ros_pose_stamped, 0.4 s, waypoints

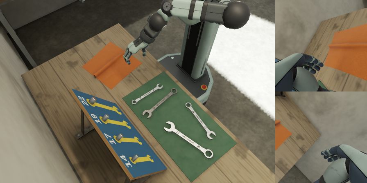R 488 -222 229, 0 0 -100, 100 0 0, 81, tips 13 -10 103, 18 89 104, 3 90 105, -11 90 102. L 491 140 129, -1 1 -100, -95 31 1, 62, tips 13 -2 104, 18 -76 105, 3 -77 105, -10 -77 102. Base. Camera 846 706 918, -28 -45 -85, -81 58 -4
right_pose: {position: {x: 0.4881, y: -0.2220, z: 0.2289}, orientation: {x: -0.707, y: -0.707, z: 0.000, w: 0.001}}
right_gripper: {position: 0.0806}
right_thumb: {thumb_x: 0.0125, thumb_y: -0.0103, thumb_z: 0.1033}
right_index: {index_x: 0.0177, index_y: 0.0890, index_z: 0.1043}
right_middle: {middle_x: 0.0033, middle_y: 0.0896, middle_z: 0.1053}
right_ring: {ring_x: -0.0105, ring_y: 0.0899, ring_z: 0.1022}
left_pose: {position: {x: 0.4909, y: 0.1401, z: 0.1292}, orientation: {x: 0.588, y: -0.809, z: -0.006, w: 0.003}}
left_gripper: {position: 0.0620}
left_thumb: {thumb_x: 0.0129, thumb_y: -0.0018, thumb_z: 0.1044}
left_index: {index_x: 0.0176, index_y: -0.0761, index_z: 0.1054}
left_middle: {middle_x: 0.0034, middle_y: -0.0768, middle_z: 0.1052}
left_ring: {ring_x: -0.0105, ring_y: -0.0773, ring_z: 0.1021}
base: {forward: 0.0000, left: 0.0000, turn_left: 0.000}

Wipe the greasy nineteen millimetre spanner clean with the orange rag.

right_pose: {position: {x: 0.4875, y: -0.2215, z: 0.2293}, orientation: {x: -0.707, y: -0.707, z: 0.001, w: 0.000}}
left_pose: {position: {x: 0.5242, y: 0.0926, z: 0.1008}, orientation: {x: 0.363, y: -0.932, z: 0.000, w: 0.001}}
left_gripper: {position: 0.0415}
left_thumb: {thumb_x: 0.0128, thumb_y: -0.0092, thumb_z: 0.1045}
left_index: {index_x: 0.0176, index_y: -0.0695, index_z: 0.1055}
left_middle: {middle_x: 0.0034, middle_y: -0.0691, middle_z: 0.1053}
left_ring: {ring_x: -0.0104, ring_y: -0.0708, ring_z: 0.1021}
base: {forward: 0.0000, left: 0.0001, turn_left: 0.000}
